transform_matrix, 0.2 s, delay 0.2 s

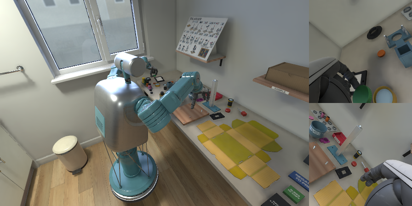R 382 -385 1042, 0 0 -100, 100 0 0, 96, tips 15 -12 123, 21 106 124, 4 106 125. L 617 382 893, 0 0 -100, -97 -23 0, 18, tips 17 -24 107, 17 -69 108, 7 -44 63. Base. Camera -210 -804 1541, 46 69 -57, 79 -60 -9
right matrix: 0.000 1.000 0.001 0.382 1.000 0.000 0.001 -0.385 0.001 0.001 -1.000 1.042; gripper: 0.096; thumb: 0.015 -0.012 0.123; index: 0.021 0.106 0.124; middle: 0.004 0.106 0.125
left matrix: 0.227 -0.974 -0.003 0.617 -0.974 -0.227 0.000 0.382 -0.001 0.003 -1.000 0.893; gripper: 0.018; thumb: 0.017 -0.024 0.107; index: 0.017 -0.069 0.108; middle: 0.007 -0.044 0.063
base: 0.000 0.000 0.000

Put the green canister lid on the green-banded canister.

right matrix: 0.000 1.000 0.000 0.382 1.000 0.000 0.000 -0.385 0.000 0.000 -1.000 1.042
left matrix: 0.256 -0.967 -0.004 0.600 -0.967 -0.256 -0.001 0.479 0.000 0.004 -1.000 0.856; gripper: 0.002; thumb: 0.017 -0.027 0.105; index: 0.018 -0.062 0.106
